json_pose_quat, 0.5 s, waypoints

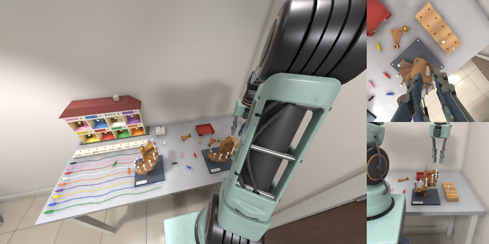R 387 -258 252, 0 0 -100, -45 -89 0, 24. Base. Camera 2 118 729, 73 -15 -67, -21 -98 0
{"arm": {"position": [0.387, -0.258, 0.252], "rotation": [0.000, -0.973, 0.229, 0.002], "gripper": 0.024}, "base": [0.000, 0.000, 0.000]}

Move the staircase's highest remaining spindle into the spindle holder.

{"arm": {"position": [0.388, -0.257, 0.228], "rotation": [-0.001, -0.974, 0.227, 0.002]}, "base": [-0.001, 0.000, 0.000]}
